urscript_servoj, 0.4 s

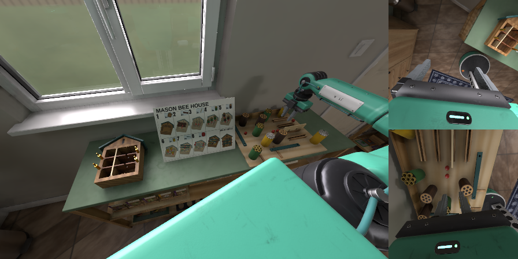R joints 103 105 -105 93 -93 87 -97, 346 -739 175, 0 0 -100, -100 9 0, 28. L joints -12 119 22 97 119 -94 17, 491 505 443, 0 0 -100, 0 -100 0, 110. Torso joints 646. Base. Head -28 48. Camera 122 -38 656, 59 -32 -74, -48 -88 0
servoj([1.7956, 1.8380, -1.8356, 1.6161, -1.6290, 1.5217, -1.6951]) # right
rq_move(189) # right
servoj([-0.2170, 2.0762, 0.3890, 1.6945, 2.0786, -1.6360, 0.2960]) # left
rq_move(0) # left
set_torso([0.646])
set_base([0.000, 0.000, 0.0000])
set_head([-0.4967, 0.8346])

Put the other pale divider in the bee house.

servoj([1.7948, 1.7894, -1.9308, 1.3113, -1.5827, 1.4208, -1.8115]) # right
servoj([-0.2180, 2.0754, 0.3883, 1.6960, 2.0772, -1.6342, 0.2967]) # left
set_torso([0.648])
set_base([0.000, 0.000, 0.0002])
